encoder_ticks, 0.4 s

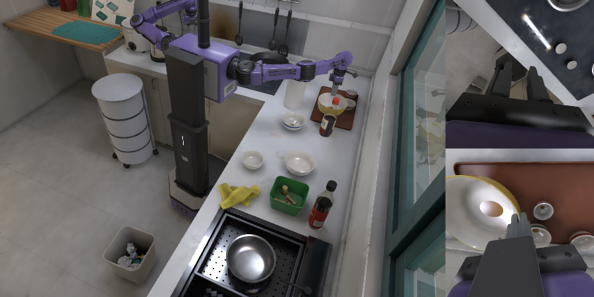R joints 103 62 63 53 66 107 23, 521 -595 896, -13 -5 -99, 92 37 -14, 3. L joints 152 85 60 132 -10 -141 -30, 330 311 1080, 0 0 -100, 71 -70 0, 30. Torso joints 710. Base. Camera -1086 -898 1899, 59 40 -70, 57 -82 2
3217,2751,2765,2650,2797,3263,2313,3,3775,3012,2728,3544,1934,447,1701,30,710,0,0,2048

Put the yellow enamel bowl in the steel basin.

3396,2770,2708,2779,2704,3406,2165,0,3775,3012,2728,3544,1934,447,1701,30,710,0,0,2048
